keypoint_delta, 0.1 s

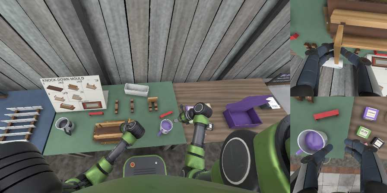R 252 829 305, 2 97 23, 95 -9 29, 28, tips 0 -23 146, 12 22 146, -12 22 146. L -112 856 273, 3 91 42, -100 6 -5, 5, tips 0 10 144, 12 -13 146, -12 -13 146. Base. Camera 1824, 0 86 52, 100 0 0

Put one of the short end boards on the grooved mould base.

R500500500496501499504500502t500500500i500500500m500500500 L492512499510499503500499502t500474485i500524488m500525487 B500500500
